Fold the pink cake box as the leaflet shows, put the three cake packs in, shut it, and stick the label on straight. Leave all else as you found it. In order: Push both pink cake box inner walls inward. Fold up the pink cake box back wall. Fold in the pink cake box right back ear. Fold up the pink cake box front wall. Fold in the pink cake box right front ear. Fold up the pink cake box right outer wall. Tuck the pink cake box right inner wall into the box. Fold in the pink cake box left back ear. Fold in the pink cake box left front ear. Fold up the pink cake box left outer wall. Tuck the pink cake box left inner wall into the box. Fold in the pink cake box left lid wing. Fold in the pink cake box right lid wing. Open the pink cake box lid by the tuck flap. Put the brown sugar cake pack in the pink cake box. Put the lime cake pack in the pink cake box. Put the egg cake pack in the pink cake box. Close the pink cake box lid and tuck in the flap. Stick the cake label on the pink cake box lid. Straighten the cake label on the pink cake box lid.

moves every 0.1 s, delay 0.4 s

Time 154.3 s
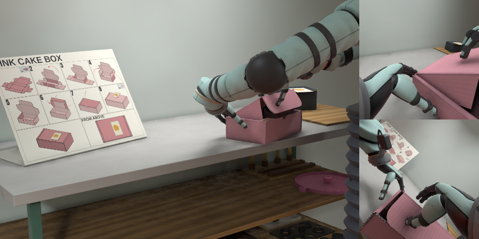C512 R565571651465592518429462559048t512508605i518568605m503568605e630542696 L541588650566568531543500410080t513507604i518413605m503415606e549540550

Rt502509499
Rt502509499 Li501507502
Li501507502
Li501508502
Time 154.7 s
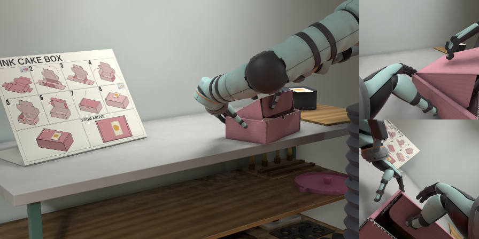C512 R561573654466592517429463559049t511507605i518568605m503568605e629539698 L541588650566568532543500410080t513507604i517411604m503414605e549540550

Rt502505500
Li501508502
Rt502504500
Li501508502
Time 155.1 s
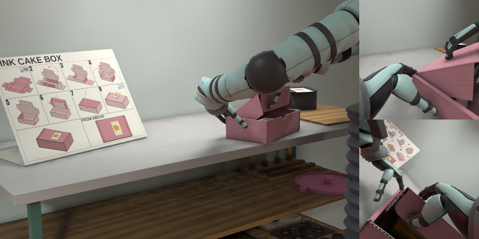C512 R561573654466593517428463559044t512512604i518568605m503568605e629539698 L541588650566568532543500410080t513507604i517412605m503415605e549540550

R501500500500499501500 L503499500500500500500
R504504499500497501500t502503501 L503499500500498500500i502508502
R506508498500496500500t502502501m500499500e501496505 L503498500500496500500
R506509498498497498500 L502498500
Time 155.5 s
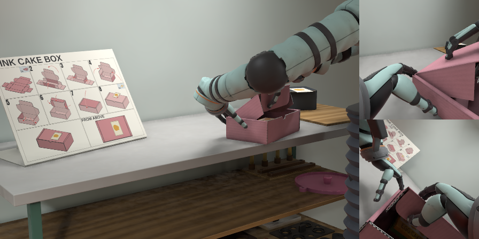C512 R561573654466593517428463559043t512513604i518568605m503568605e629539698 L541588650566568532543500410080t513507604i517414605m503415605e549540550

R507508497496499495500 L501499500
R507506497493500490500 L500499501500500500500i500505501
R507504497490500487500t499505499i500498500m500498500 L499499502i500504501
R507503497489500486500t499509499i500495500m500496500 Li499502501
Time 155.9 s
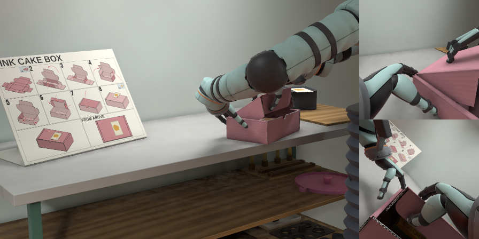C512 R562575654465592516426463557044t513512605i518568605m503569605e630538700 L542588650565568534546500411079t513507604i518416606m503415605e549539549

R506503498489500485500t499509499e500496503 L501498501i499500500
R505504499489500485500t500510499i500495499m500492499e499495503 Li499498500
R503504499490500486500t500509499i499496499 L501498500i500496499
R502505499491500488500m500494500 Li500494498
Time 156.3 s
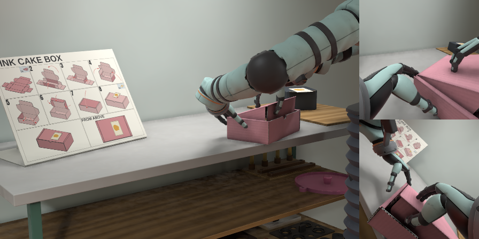C512 R565578652477597506422478559049t514509605i518569605m504573605e631539701 L541588651564568534547500412077t513507604i519419606m503415605e549540549

R502505499492500491500t500502499
R502502499495500495500t500492501i500505501m499500501
hold
Rm499502501 Li500497499
